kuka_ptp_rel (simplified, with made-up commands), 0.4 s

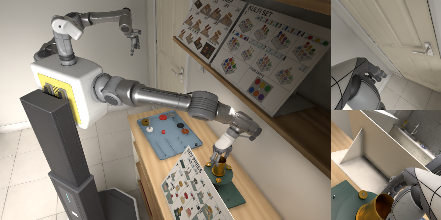R joints 22 96 -68 65 -62 89 -4, 271 -708 191, 0 -1 -100, -87 49 0, 48, tips 13 18 134, 26 82 135, 7 83 135, -11 46 60. L joints 97 47 -71 92 -112 93 -97, 661 81 488, 0 0 -100, -94 -35 0, 104, tips 9 10 133, 25 -112 135, 6 -113 135, -11 -113 131. Torso joints 924. Base. Camera -555 -843 1083, 70 39 -59, 49 -87 1

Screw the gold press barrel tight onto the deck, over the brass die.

R: PTP_REL {A1 -12.54, A2 1.74, A3 1.27, A4 -2.47, A5 31.50, A6 -8.39, A7 23.11}
R: GRIP(33.7)
L: PTP_REL {A1 -0.03, A2 0.01, A3 0.00, A4 -0.11, A5 0.00, A6 -0.06, A7 -0.11}
